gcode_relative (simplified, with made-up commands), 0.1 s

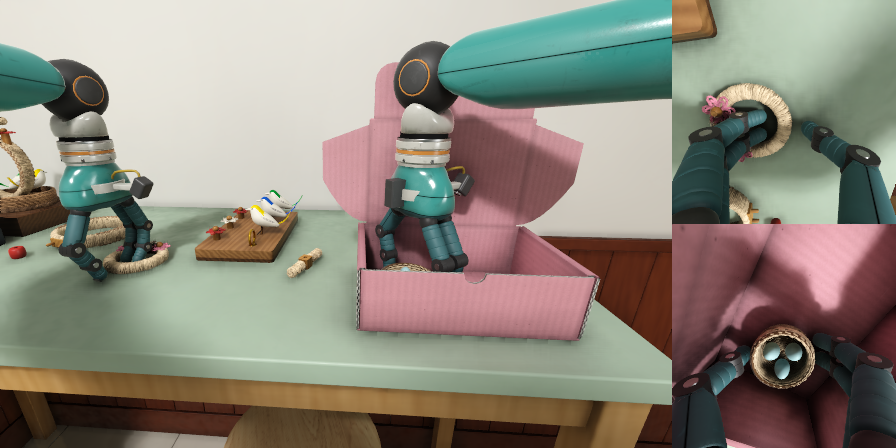R 569 -61 25, 0 0 -100, -83 -56 0, 68, tips 0 -45 145, 12 39 146, -12 41 146. L 596 368 18, 1 0 -100, -99 16 -1, 38, tips 0 28 145, 12 -27 147, -12 -27 146. Base. Head 5 19. Camera 197 8 224, 94 8 -32, 8 -100 0

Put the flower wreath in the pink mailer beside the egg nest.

T1 G91 G1 X0.0 Y0.0 Z0.0 A0.0 B0.0 C0.0 S73.0
T1 M100 (thumb) 0.0 -3.1 0.0
T1 M100 (index) 0.0 3.0 0.1
T1 M100 (middle) 0.0 1.9 0.1
T2 G91 G1 X0.0 Y0.0 Z0.0 A0.0 B0.0 C0.0 S32.5
T2 M100 (thumb) 0.0 -3.7 0.2
T2 M100 (index) 0.0 5.0 0.4
T2 M100 (middle) 0.0 5.1 0.4
